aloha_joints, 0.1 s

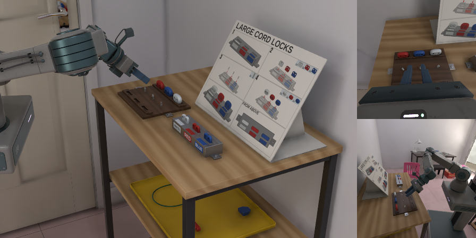R joints 37 72 87 133 54 -67 88, 534 215 935, 67 27 -69, 38 -93 0, 22. Torso joints 502. Camera 521 -1349 1559, 7 89 -44, 100 -8 -1
[0.647, 1.257, 1.522, 2.319, 0.937, -1.175, 1.531, 0.20, 0.502]

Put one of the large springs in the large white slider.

[0.528, 1.277, 1.497, 2.311, 0.907, -1.250, 1.611, 0.20, 0.502]
